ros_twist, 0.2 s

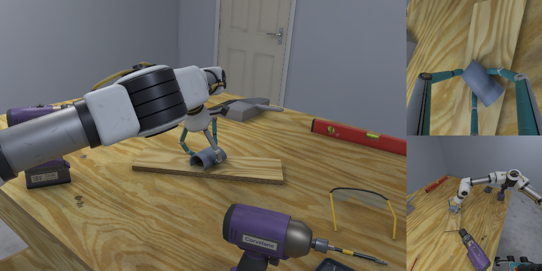R 795 -446 48, 51 -11 -86, -84 17 -52, 66, tips 0 -38 199, 35 21 200, -35 20 200. Base. Camera -202 -729 534, 88 27 -38, 31 -95 4

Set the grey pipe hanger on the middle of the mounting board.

twist: {linear: {x: -0.001, y: 0.002, z: -0.003}, angular: {x: 0.00, y: 0.00, z: 0.00}}
gripper: {position: 0.072}
thumb: {thumb_x: 0.000, thumb_y: -0.044, thumb_z: 0.006}
index: {index_x: 0.069, index_y: 0.032, index_z: 0.008}
middle: {middle_x: -0.070, middle_y: 0.030, middle_z: 0.008}
cmd_vel: {linear: {x: 0.000, y: 0.000}, angular: {z: 0.00}}
